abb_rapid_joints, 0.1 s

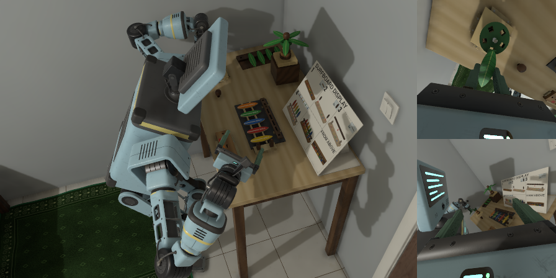R joints 48 70 29 124 -40 61 0, 361 -278 436, 33 94 -7, 86 -33 -39, 110. L joints 109 132 -76 126 -80 93 28, 172 569 143, -1 -2 -100, 54 -84 1, 29. Torso joints 385. Base. Camera 373 -1097 1379, -10 66 -74, 99 4 -10
T_ROB_R: MoveAbsJ [47.6,69.9,28.7,124.5,-39.9,61.2,0.1], vmax, fine, tool0;
T_ROB_R: g_MoveTo 110.0;
T_ROB_L: MoveAbsJ [109.2,131.8,-76.0,126.2,-79.7,92.8,28.4], vmax, fine, tool0;
T_ROB_L: g_MoveTo 29.0;
Set_torso [385.4];
Set_base [0.0,0.0,0.0];

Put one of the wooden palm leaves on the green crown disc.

T_ROB_L: MoveAbsJ [109.1,131.5,-76.3,126.2,-79.9,92.4,28.7], vmax, fine, tool0;
T_ROB_L: g_MoveTo 0.2;
Set_base [-0.1,-0.3,0.0];
